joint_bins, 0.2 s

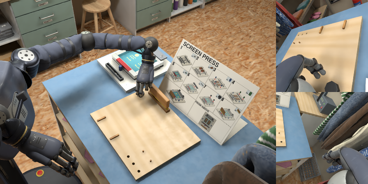R joints 121 59 -67 132 -80 105 -106, 362 -201 1199, 0 0 -100, 100 0 0, 96, tips 15 -12 123, 21 106 124, 4 106 125, -13 107 122, -28 104 102. L joints 67 59 -59 68 112 -94 -86, 531 384 928, 0 0 -100, 9 100 0, 55, tips 15 -12 124, 24 -82 125, 6 -82 125, -10 -40 66, -21 -39 60. Torso joints 663. Base. Camera 659 -585 1933, -10 68 -72, 99 15 0

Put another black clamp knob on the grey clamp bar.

128 128 128 128 128 128 128 255 128 128 128 128 128 128 128 128 128 128 128 128 128 128 128 128 125 127 126 127 127 125 147 128 128 128 128 128 128 128 128 128 128 128 128 128 128 128 128 128 128 128
